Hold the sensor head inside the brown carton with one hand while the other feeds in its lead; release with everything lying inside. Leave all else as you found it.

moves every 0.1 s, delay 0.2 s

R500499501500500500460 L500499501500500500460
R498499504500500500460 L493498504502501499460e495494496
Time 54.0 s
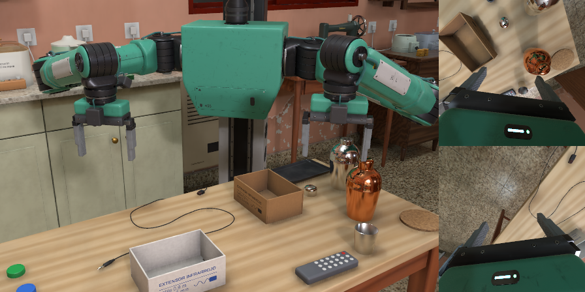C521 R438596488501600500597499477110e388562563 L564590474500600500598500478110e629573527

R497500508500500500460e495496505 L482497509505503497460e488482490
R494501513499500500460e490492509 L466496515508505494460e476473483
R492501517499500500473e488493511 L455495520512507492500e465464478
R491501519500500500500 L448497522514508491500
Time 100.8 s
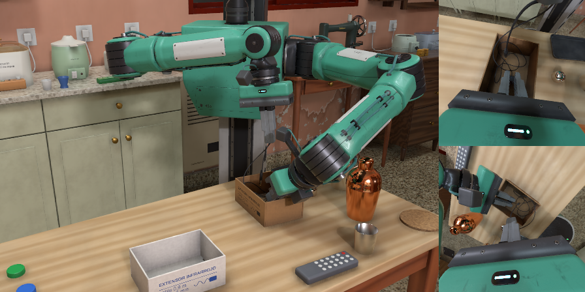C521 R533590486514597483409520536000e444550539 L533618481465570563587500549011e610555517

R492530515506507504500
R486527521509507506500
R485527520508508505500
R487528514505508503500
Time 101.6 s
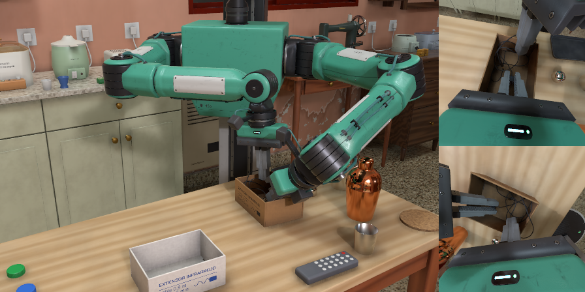C521 R529615493510599487413515546000e438562540 L533618481465570563587500549011e610555517

R508510495482466499500
R507508495482468500500
R506506497486475501500
R503504498490484501500
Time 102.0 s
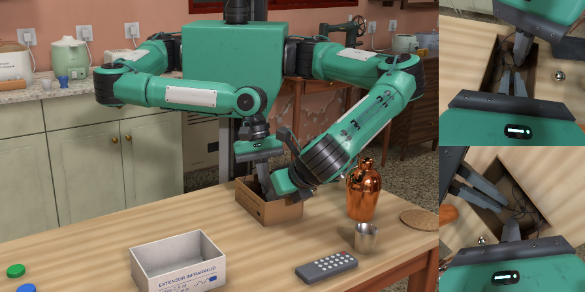C521 R531621491521594473403523503000e433565540 L533618481465570563587500549011e610555517

R502502499494492500500
hold
hold
R499498501500500500500
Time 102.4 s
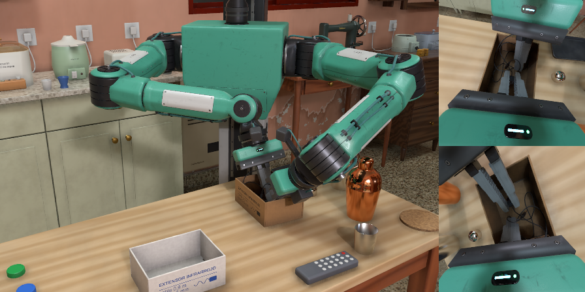C521 R533623489529589465406520473000e430567541 L533618481465570563587500549011e610555517

hold
hold
hold
hold
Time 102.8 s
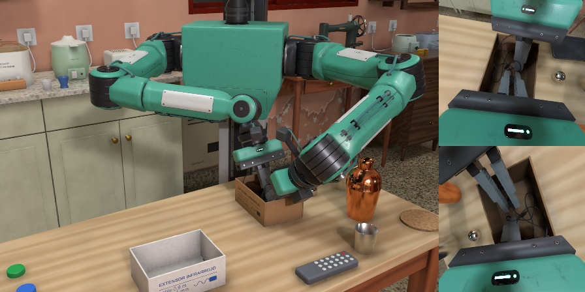C521 R533623489529589465406520473000e430567541 L533618481465570563587500549011e610555517

hold
hold
hold
hold
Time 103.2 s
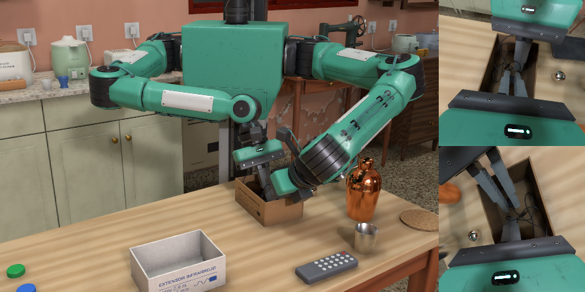C521 R533623489529589465406520473000e430567541 L533618481465570563587500549011e610555517

hold
hold
hold
hold
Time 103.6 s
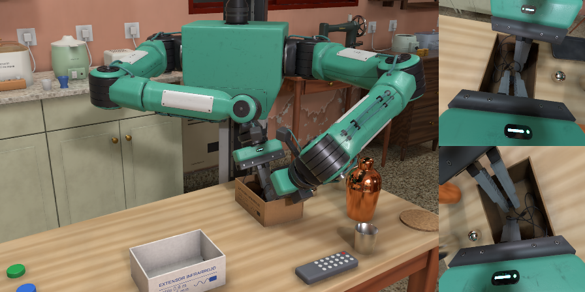C521 R533623489529589465406520473000e430567541 L533618481465570563587500549011e610555517

hold
hold
R498499502505507500500
R496500502511516500500
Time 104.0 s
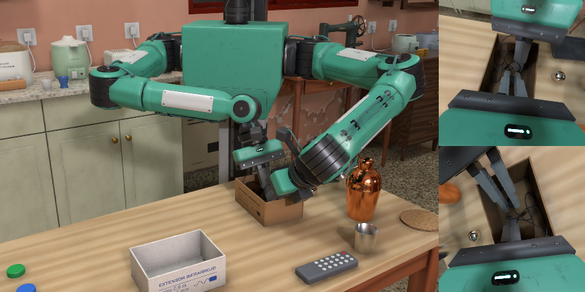C521 R533623489529589465406520473000e430567541 L533618481465570563587500549011e610555517

R495500501515524500500
R494499501517531499500
R493498499515535496500
R492499497511538493500
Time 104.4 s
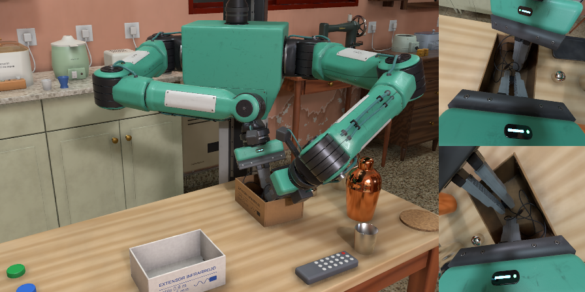C521 R532623489522593472403522496000e434567540 L533618481465570563587500549011e610555517

R492499495506537491500
R494499493503534489500
R495499494501527490500
R496499496500519493500
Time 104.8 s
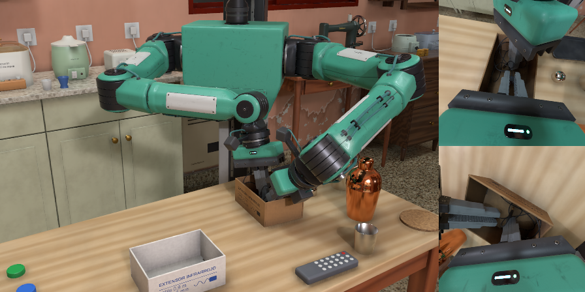C521 R529623488518596478417527549000e435569540 L533618481465570563587500549011e610555517

R498498499500509496500
hold
hold
R500499501500500500500
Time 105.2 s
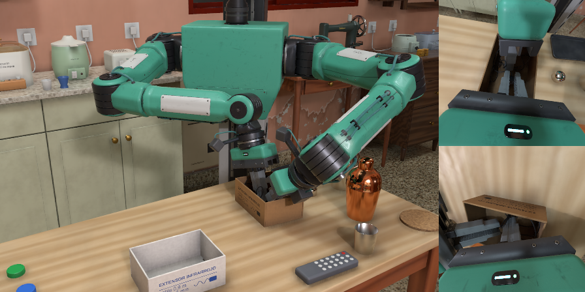C521 R528623486521594474438534571000e433571541 L533618481465570563587500549011e610555517

hold
hold
R499499501
hold
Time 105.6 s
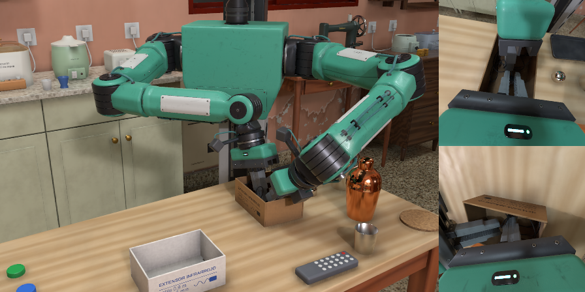C521 R528623486521594474439534571000e433571541 L533618481465570563587500549011e610555517

hold
hold
hold
hold
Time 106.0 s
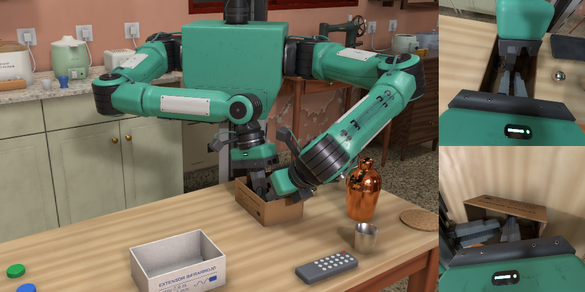C521 R528623486521594474439534571000e433571541 L533618481465570563587500549011e610555517

hold
hold
hold
hold
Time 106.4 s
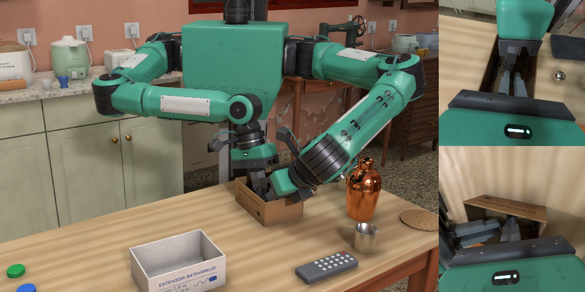C521 R528623486521594474439534571000e433571541 L533618481465570563587500549011e610555517

R499499501500500500516
hold
hold
hold
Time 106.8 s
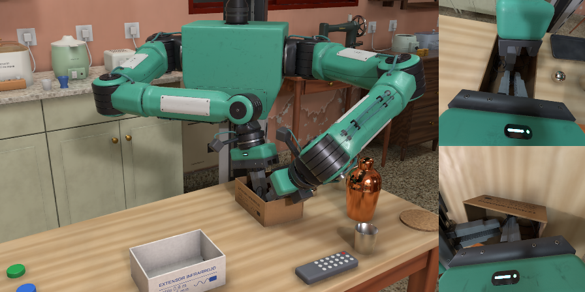C521 R528623486521594474439534571000e433571541 L533618481465570563587500549011e610555517

hold
hold
hold
hold
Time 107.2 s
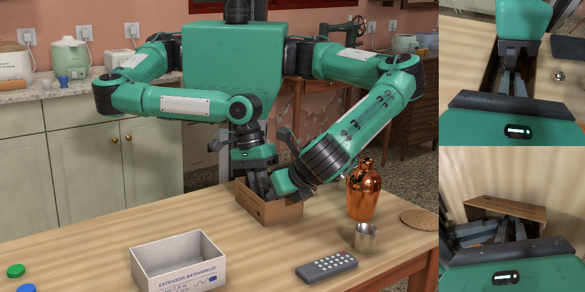C521 R528623486521594474439534571016e433571541 L533618481465570563587500549011e610555517

R499493503499499500500
R497484505498496501500
R496471507498494501500
R497460508499495501500e496475499
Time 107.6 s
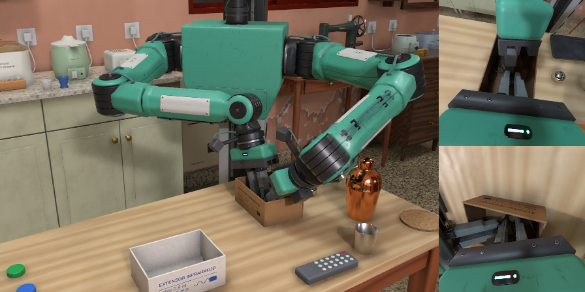C521 R528622486521594474438534571016e432571541 L533618481465570563587500549011e610555517

R498454510500496501500e498472499
R498451510500497501500e499474500
R492455513500493503500
R480466519501485507500
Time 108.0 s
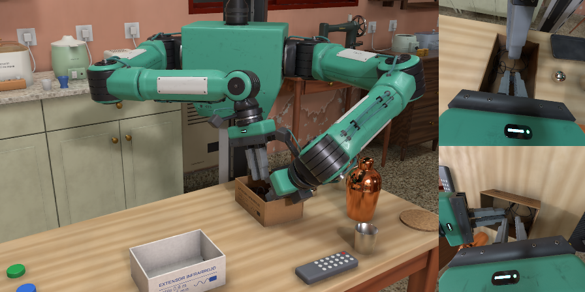C521 R527607489522594474433534566016e430562541 L533618481465570563587500549011e610555517

R469476524502478510500 L499499501
R463483526503474512500
R465489524503475511500
R474493519503481508500
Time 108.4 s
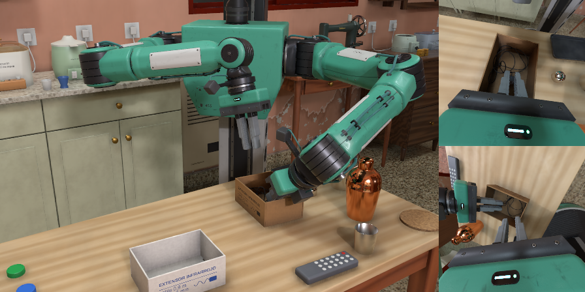C521 R519592496518596478418527551016e425552543 L533618481465570563587500549011e610555517

R483496513503488505500
hold
hold
R499500501500500500500
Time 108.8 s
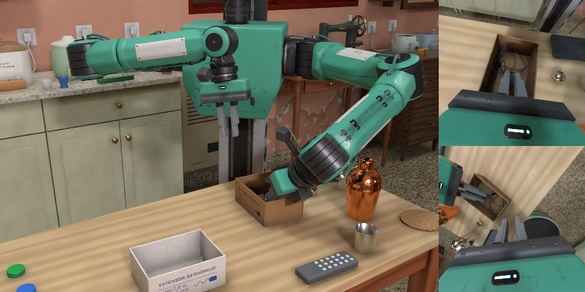C521 R508589504511598487404514525016e417549546 L533618481465570563587500549011e610555517

hold
L499500501499500499500
L500502501496500497500
L500504501493500495500
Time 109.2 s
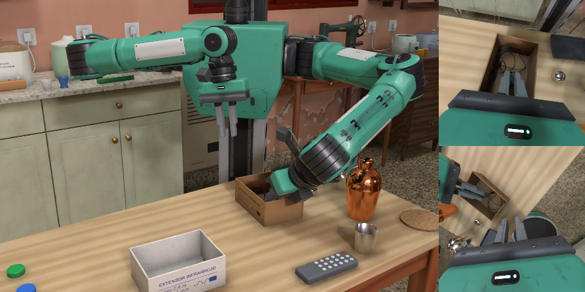C521 R508589504511598487404514525016e417549546 L533618481465570563587500549011e610555517

L500505501491501494500
L500505501491501494500
L500506500492500494500
L500506499493500494500
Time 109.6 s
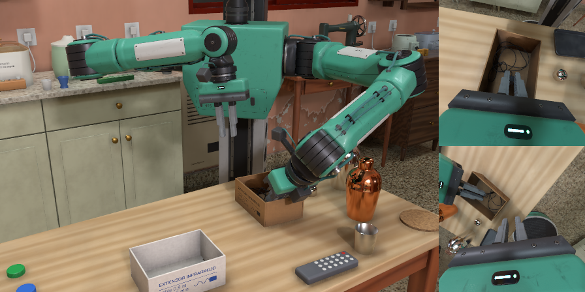C521 R508589504511599487404514525016e417549546 L533620481470577556588499548011e610553517

L500504500494501495500
L500503501495501497500
hold
hold
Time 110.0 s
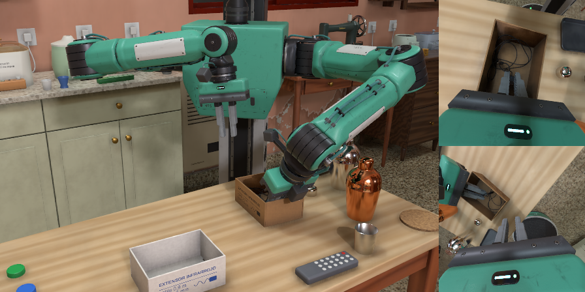C521 R508589504511598487404514525016e417549546 L534623481477585548588497548011e610550517

hold
hold
hold
hold
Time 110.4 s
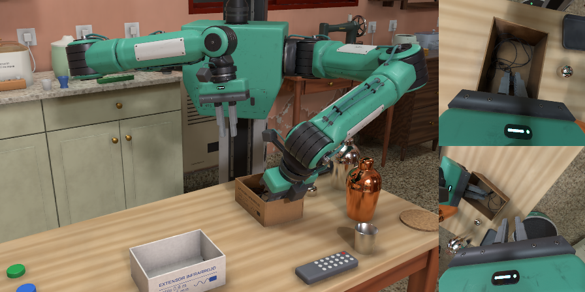C521 R508589504511598487404514525016e417549546 L534623481478586547588497548011e610549517

hold
hold
L499499501500500500511
hold
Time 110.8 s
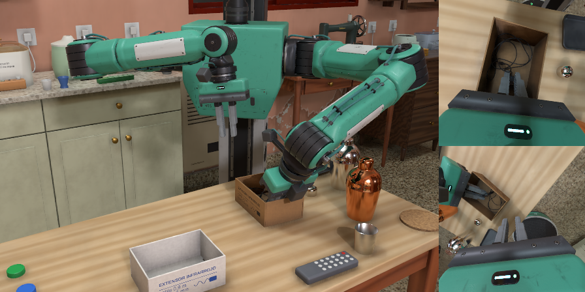C521 R508589504511598487404514525016e417549546 L534623481478586547588497548011e610549517

hold
hold
L500497500
L502490496e495494499
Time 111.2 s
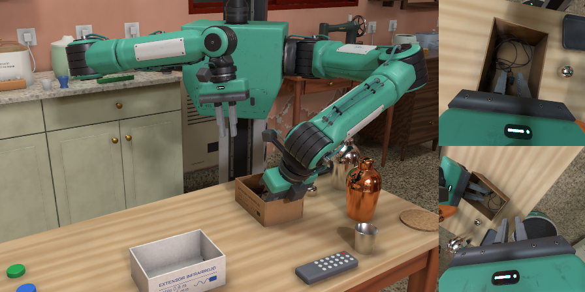C521 R508589504511598487404514525016e417549546 L534623481478586547588497548022e610550517

L504481492
L505475489
L506474488
L506472487
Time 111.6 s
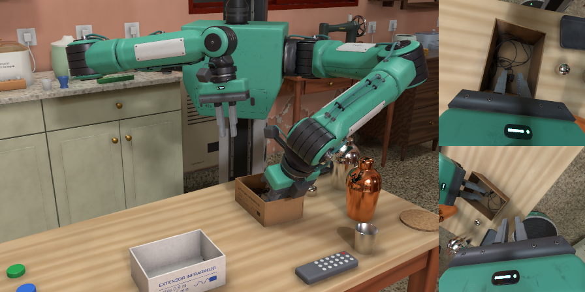C521 R508589504511598487404514525016e417549546 L535618478478586547588497548022e610546517

L507472487
L507468485
L508464483e487487498
L509461481
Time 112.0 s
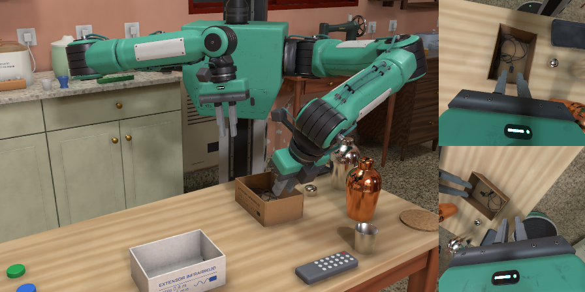C521 R508589504511598487404514525016e417549546 L538608473478586547588497548022e609544517

L510461480
L508468483
L506477489
L503488495
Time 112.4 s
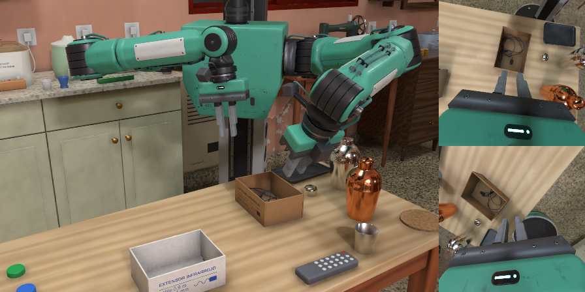C521 R508589504511598487404514525016e417549546 L542591463477585547588497548022e603538517

hold
L499499502
L499499502
hold
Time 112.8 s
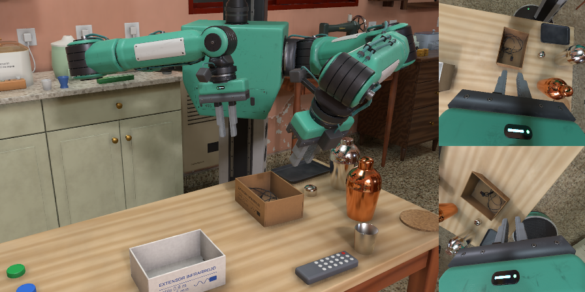C521 R508589504511598487404514525016e417549546 L543587460478586547588497548022e601537517

hold
hold
hold
hold
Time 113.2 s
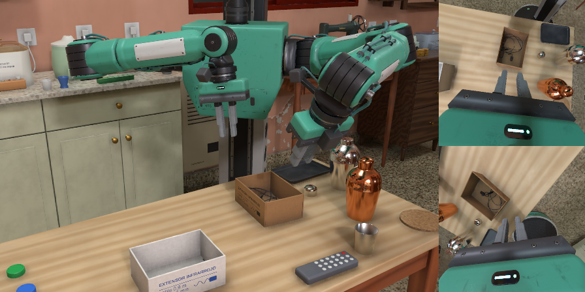C521 R508589504511598487404514525016e417549546 L543587460478586547588497548022e601537517

hold
hold
hold
hold
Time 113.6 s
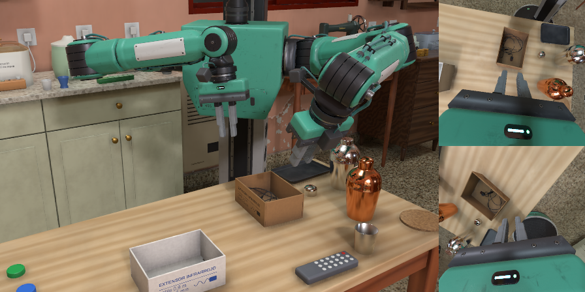C521 R508589504511598487404514525016e417549546 L543587460478586547588497548022e601537517

hold
hold
hold
hold
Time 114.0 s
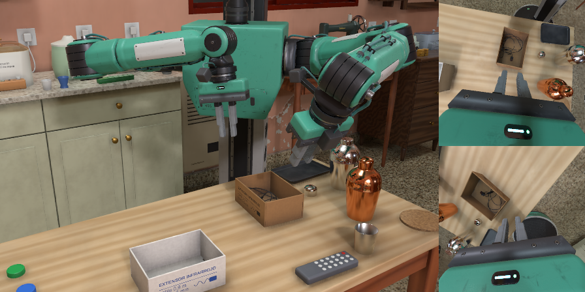C521 R508589504511598487404514525016e417549546 L543587460478586547588497548022e601537517

hold
hold
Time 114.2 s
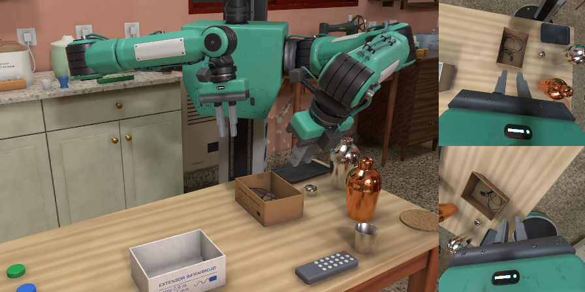C521 R508589504511598487404514525016e417549546 L543587460478586547588497548022e601537517

hold
hold
hold
hold
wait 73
done
